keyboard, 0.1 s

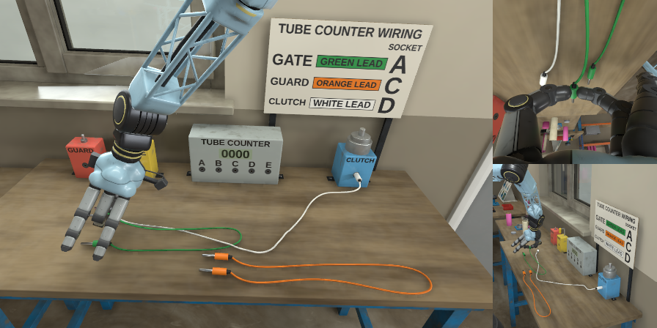R -315 484 508, -41 91 -10, 4 -9 -100, 7, tips 0 -18 158, 30 113 167, 0 13 160, -30 114 166. Base. Camera 1342, 2 54 84, 100 -4 0

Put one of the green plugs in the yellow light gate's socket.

> w1 e1 x7 thumb 0 1 0 middle 0 -2 -1 ring 0 -1 1
